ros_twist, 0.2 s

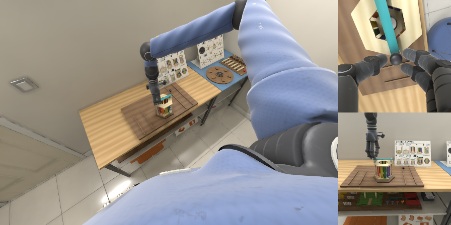R 701 -133 214, 0 0 -100, -100 5 0, 25, tips 0 -25 176, 15 24 178, -15 23 178. Base. Head -20 55. Camera 126 -30 882, 53 -19 -82, -34 -94 0

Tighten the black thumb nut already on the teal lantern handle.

twist: {linear: {x: -0.003, y: 0.006, z: 0.000}, angular: {x: -0.01, y: 0.00, z: 1.84}}
gripper: {position: 0.026}
thumb: {thumb_x: 0.000, thumb_y: 0.000, thumb_z: 0.000}
index: {index_x: 0.000, index_y: 0.000, index_z: 0.000}
middle: {middle_x: 0.000, middle_y: 0.000, middle_z: 0.000}
cmd_vel: {linear: {x: 0.000, y: 0.000}, angular: {z: 0.00}}
head: {pan: 0.00, tilt: 0.00}
